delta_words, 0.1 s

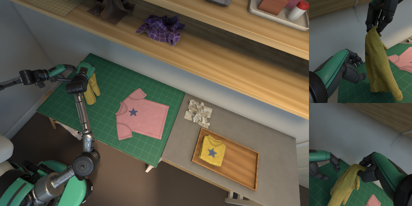R -301 692 550, -17 87 46, 12 -44 89, 0, tips 18 46 121, 21 62 125, 4 60 124, -13 56 122, -27 58 109. L -393 781 579, 56 81 18, -49 50 -71, 31, tips 15 -23 125, 21 -70 125, 4 -70 125, -13 -71 122, -27 -73 109. Base. Camera 1007, 10 87 48, 99 -12 0

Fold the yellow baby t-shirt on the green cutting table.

R up 2 near 1 tipaway 1 tipright 1 close 1t500513495i500486495m500495498r500501500l500500500 L right 0 open 14t500507500i500493500m500493500r500493500l500493500 B500500500
